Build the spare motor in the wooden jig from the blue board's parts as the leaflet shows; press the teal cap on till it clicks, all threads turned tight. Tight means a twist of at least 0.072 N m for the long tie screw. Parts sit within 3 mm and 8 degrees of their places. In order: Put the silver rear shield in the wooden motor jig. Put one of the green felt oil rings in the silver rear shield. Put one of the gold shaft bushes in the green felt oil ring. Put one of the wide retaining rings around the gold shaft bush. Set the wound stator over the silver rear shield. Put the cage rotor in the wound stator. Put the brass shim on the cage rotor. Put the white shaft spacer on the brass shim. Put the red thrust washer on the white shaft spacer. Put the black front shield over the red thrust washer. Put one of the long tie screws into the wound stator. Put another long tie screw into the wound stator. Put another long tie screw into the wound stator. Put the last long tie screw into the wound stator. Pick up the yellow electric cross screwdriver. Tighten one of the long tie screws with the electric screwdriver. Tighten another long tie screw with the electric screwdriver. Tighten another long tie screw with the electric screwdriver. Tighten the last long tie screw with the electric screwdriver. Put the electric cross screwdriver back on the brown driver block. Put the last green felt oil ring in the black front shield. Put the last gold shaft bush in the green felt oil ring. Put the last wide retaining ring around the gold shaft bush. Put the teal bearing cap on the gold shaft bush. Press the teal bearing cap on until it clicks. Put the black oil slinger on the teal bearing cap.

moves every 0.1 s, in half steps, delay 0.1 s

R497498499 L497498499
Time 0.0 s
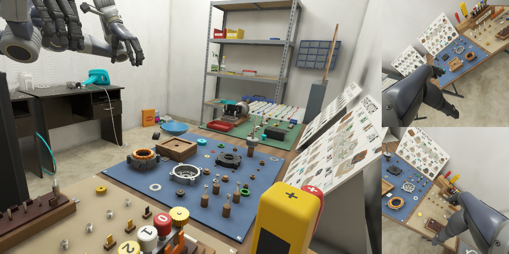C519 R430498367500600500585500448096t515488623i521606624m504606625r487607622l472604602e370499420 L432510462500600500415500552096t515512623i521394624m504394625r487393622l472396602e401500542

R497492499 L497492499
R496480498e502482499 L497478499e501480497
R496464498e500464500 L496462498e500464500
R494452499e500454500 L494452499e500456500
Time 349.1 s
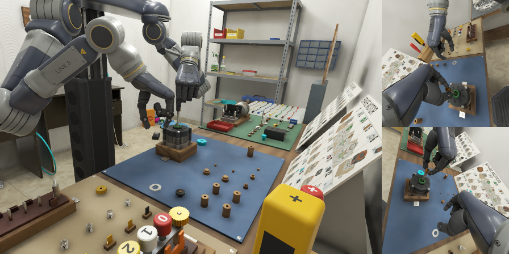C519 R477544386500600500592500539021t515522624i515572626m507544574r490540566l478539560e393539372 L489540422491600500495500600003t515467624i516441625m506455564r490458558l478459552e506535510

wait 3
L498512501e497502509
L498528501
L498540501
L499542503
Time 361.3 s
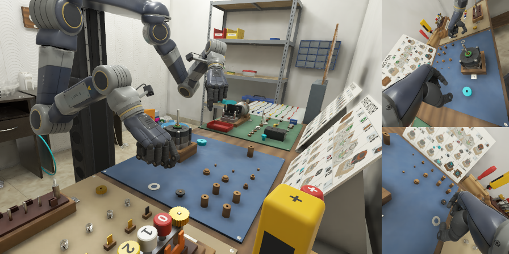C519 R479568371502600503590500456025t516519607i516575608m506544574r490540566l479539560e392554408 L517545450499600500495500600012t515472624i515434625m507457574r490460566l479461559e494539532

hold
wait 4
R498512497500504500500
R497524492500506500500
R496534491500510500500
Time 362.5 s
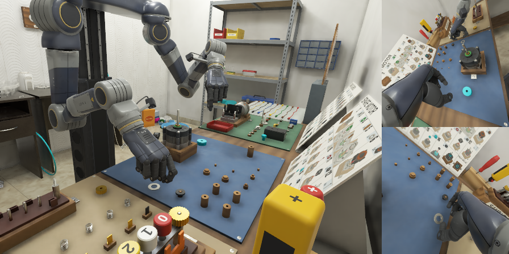C519 R479577369502600503586500448025t516519607i516575608m506544574r490540566l479539560e397555421 L517545450499600500495500600012t515472624i515434625m507457574r490460566l479461559e494539532

Re510498518
hold
hold
hold
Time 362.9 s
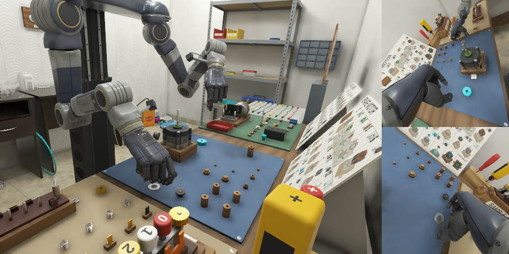C519 R479578369502600503585500447025t516519607i516575608m506544574r490540566l479539560e399554426 L517545450499600500495500600012t515472624i515434625m507457574r490460566l479461559e494539532

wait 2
R495512503
R492524506
R493528507
R495524503
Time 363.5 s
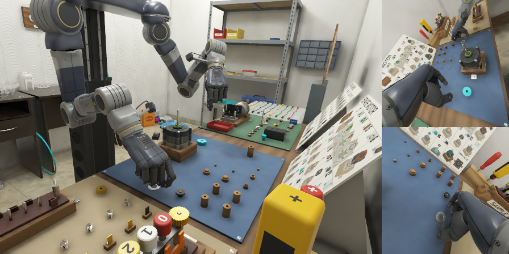C519 R478581369502600504585500447025t516519607i516575608m506544574r490540566l479539560e403553432 L516545450499600500495500600012t515472624i515434625m507457574r490460566l479461559e494539532

hold
R498504501
hold
hold
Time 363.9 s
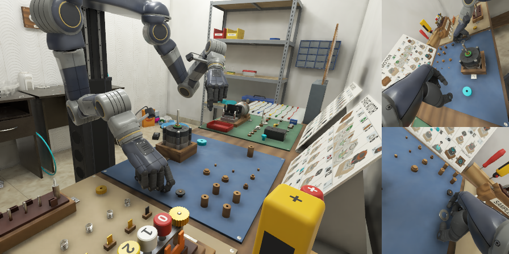C519 R478584370502600503585500447025t516519607i516575608m506544574r490540566l479539560e404552435 L517545450499600500495500600012t515472624i515434625m507457574r490460566l479461559e494539532

Rt501504500i501496500
Ri501495500
Ri501495500
Ri500495500
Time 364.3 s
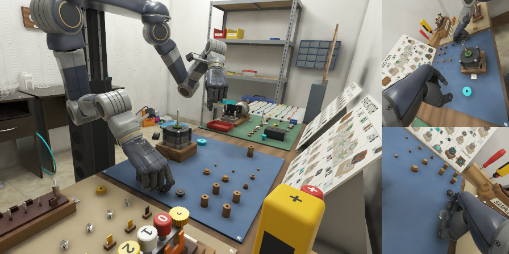C519 R478584370502600503585500447020t517522607i517571608m506544574r490540566l479539560e404552435 L517545450499600500495500600012t515472624i515434625m507457574r490460566l479461559e494539532

Rt500501500i500495500
Rt500503500i500495500
Rt500504500i500495500
Rt501504500i501495500
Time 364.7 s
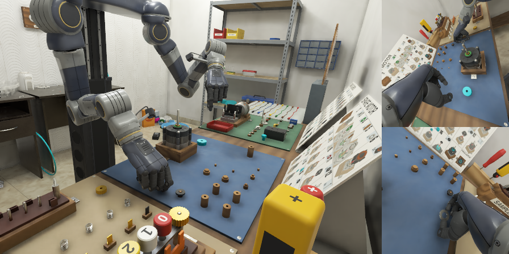C519 R478584370502600503585500447015t517525607i517565608m506544574r490540566l479539560e404552435 L517545450499600500495500600012t515472624i515434625m507457574r490460566l479461559e494539532

Rt500501499i500498499
R497500499t500502498i501497498m500500497r500501498l500500497
Rr500500497l501500497
R497494499t500504498i501495498m500500497r500500497
R498486501m500500497r500500497l501501498
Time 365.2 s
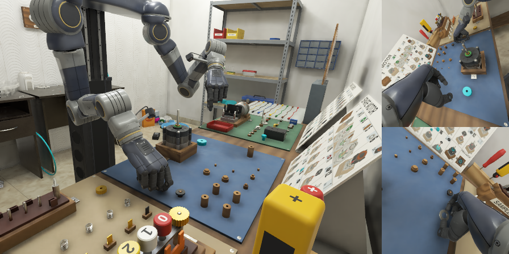C519 R478584370502600503585500447015t517525607i518565608m506544572r490540564l479539557e404552435 L517545450499600500495500600012t515472624i515434625m507457574r490460566l479461559e494539532

R498476504500494500500
R499466506500488500500m500500497r500501498l500500498
R502456513499482498500
R504448527500476500500m500500498r499501498l500501498
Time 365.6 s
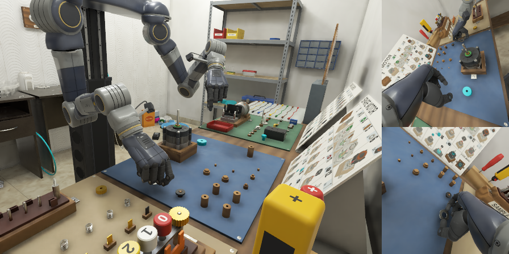C519 R478579370501600503587500451014t517526607i518566609m506544568r490541561l479540555e402554430 L517545450499600500495500600012t515472624i515434625m507457574r490460566l479461559e494539532

R505444543500470500500e446502387
R506442551500466500500e454494381
R508444558502464499500
R512446562502464499500
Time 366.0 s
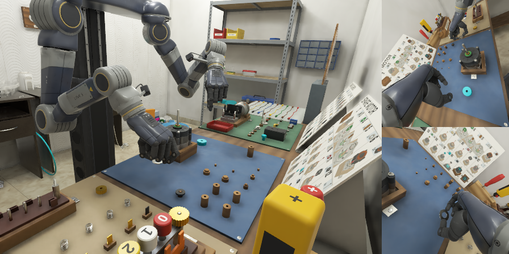C519 R480567378501600502596500471014t517526607i517566609m506544566r490541559l479541553e392554410 L516545450499600500495500600012t515472624i515434625m507457574r490460566l479461559e494539532

R513450564503464501500
R512452567503464501500
R512452567502464499500
R513456569500466500500
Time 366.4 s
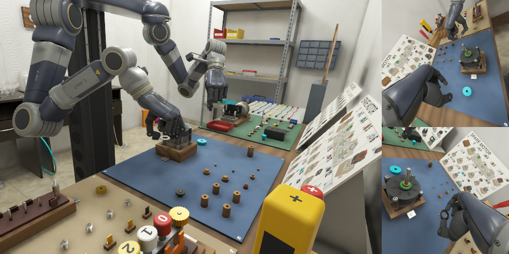C519 R483556392500600503600500498014t517526607i517566609m506544566r490541559l479541553e394550391 L517545450499600500495500600012t515472624i515434625m507457574r490460566l479461559e494539532

R513458571500464500500
R513462571502464499500
R512466570502466499500e554470458
R512470567502470499500e555470464
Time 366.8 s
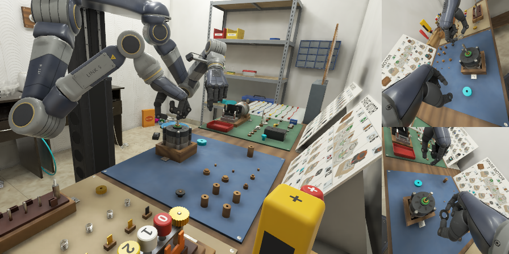C519 R486547407499600503597500525014t517526607i517566609m506544566r490541559l479541553e404544379 L517545450500600500495500600012t515472624i515434625m507457574r490460566l479461559e494539532

R511476558502474499500
R508484546502478499500
R504496531500486500500
R503504518500492500500
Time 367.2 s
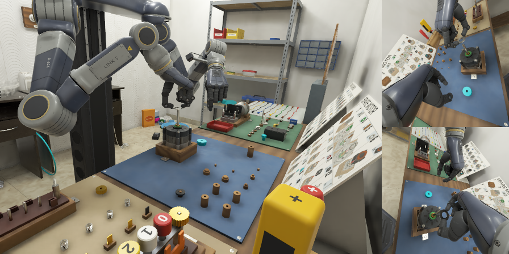C519 R488542420498600503590500544014t517526607i517566609m506544566r490541559l479541553e415538373 L517545450499600500495500600012t515472624i515434625m507457574r490460566l479461559e494539532

R498504508
R497500502502498499500
hold
hold
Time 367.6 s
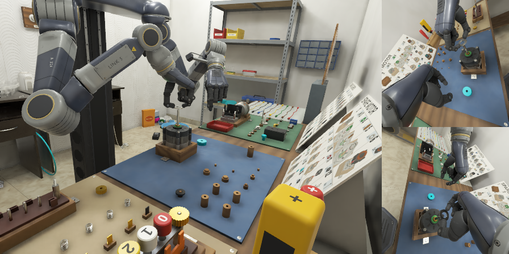C519 R489543422498600503588500547014t517526607i517566609m506544566r490541559l479541553e416538373 L517545450499600500495500600012t515472624i515434625m507457574r490460566l479461559e494539532

hold
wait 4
R498504501
R498506501
R498506501
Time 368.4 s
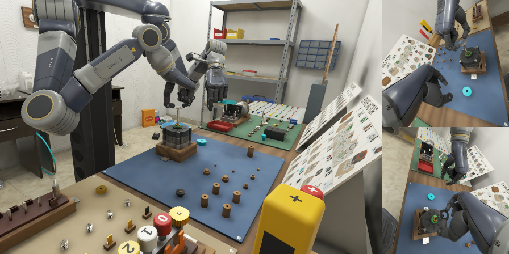C519 R489543422498600503588500547014t517526607i517566609m506544566r490541559l479541553e416539374 L517545450499600500495500600012t515472624i515434625m507457574r490460566l479461559e494539532

R497504499
R497504499
R498504501
R498506501
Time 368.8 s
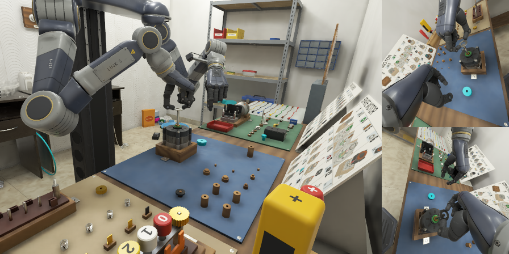C519 R489544422498600504588500547014t517526607i517566609m506544566r490541559l479541553e415539374 L517545450499600500495500600012t515472624i515434625m507457574r490460566l479461559e494539532

R500508500
R499516498
R497524499
R497534502
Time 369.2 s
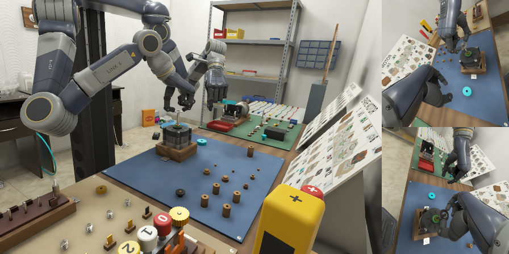C519 R489547422498600503588500547014t517526607i517566609m506544566r490541559l479541553e414541375 L517545450499600500495500600012t515472624i515434625m507457574r490460566l479461559e494539532

R498538501t500502499i501494497
R497532499
R497522499
R498512501
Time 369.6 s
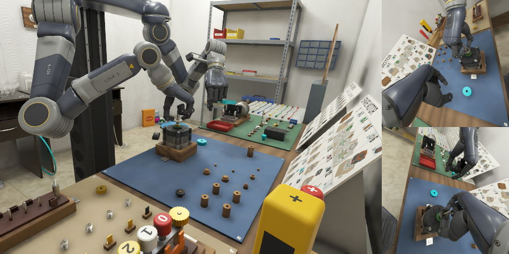C519 R489554422498600504588500547014t517526607i517566608m506544566r490541559l479541553e408544380 L516545450499600500495500600012t515472624i515434625m507457574r490460566l479461559e494539532

hold
hold
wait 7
R497500499
hold
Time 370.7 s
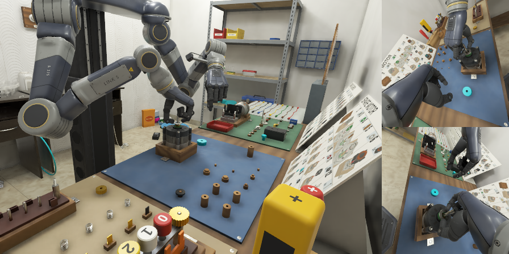C519 R489556422498600503588500547014t517525607i518566608m506544566r490541559l479541553e407545381 L517545450499600500495500600012t515472624i515434625m507457574r490460566l479461559e494539532

R497500499
hold
hold
R500502500
R500506500
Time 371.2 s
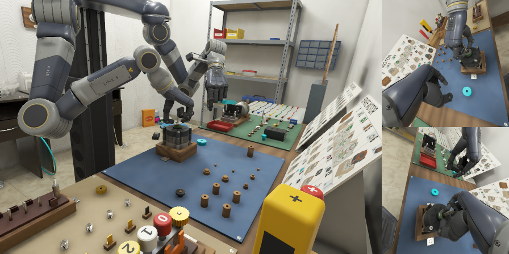C519 R489556422498600503588500547014t517525607i518566608m506544566r490541559l479541553e407545381 L517545450499600500495500600012t515472624i515434625m507457574r490460566l479461559e494539532

R498506501
R498504501
hold
R497502499
